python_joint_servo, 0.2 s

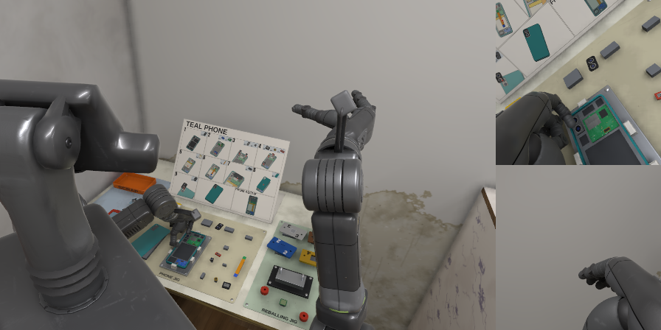R joints 61 -6 -19 124 15 -86 100, 456 30 591, 38 92 0, 92 -38 10, 96, tips 15 -12 123, 21 106 124, 4 106 125, -13 107 122, -28 104 102. L joints -9 31 12 119 19 -87 32, 347 401 26, -13 -8 -99, -87 -47 15, 36, tips 15 -10 114, 15 -80 112, 6 -44 74, -10 -40 66, -22 -39 60. Torso joints 359. Base. Camera -33 -291 814, 57 62 -54, 75 -66 5
right.servo_j([1.057, -0.100, -0.340, 2.158, 0.256, -1.496, 1.738])
right.gripper.move(0.096)
right.move_thumb(0.015, -0.012, 0.123)
right.move_index(0.021, 0.106, 0.124)
right.move_middle(0.004, 0.106, 0.125)
right.move_ring(-0.013, 0.107, 0.122)
right.move_little(-0.028, 0.104, 0.102)
left.servo_j([-0.153, 0.548, 0.205, 2.071, 0.340, -1.520, 0.562])
left.gripper.move(0.036)
left.move_thumb(0.015, -0.010, 0.114)
left.move_index(0.015, -0.080, 0.112)
left.move_middle(0.006, -0.044, 0.074)
left.move_ring(-0.010, -0.040, 0.066)
left.move_little(-0.022, -0.039, 0.060)
torso.move(0.359)
base.move(0.000, 0.000, 0.000)

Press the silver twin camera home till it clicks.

right.servo_j([1.058, -0.101, -0.341, 2.154, 0.255, -1.495, 1.738])
left.servo_j([-0.163, 0.538, 0.193, 2.041, 0.335, -1.498, 0.558])
left.gripper.move(0.039)
left.move_index(0.014, -0.085, 0.116)
left.move_middle(0.006, -0.044, 0.075)
left.move_ring(-0.010, -0.041, 0.065)
left.move_little(-0.021, -0.039, 0.060)
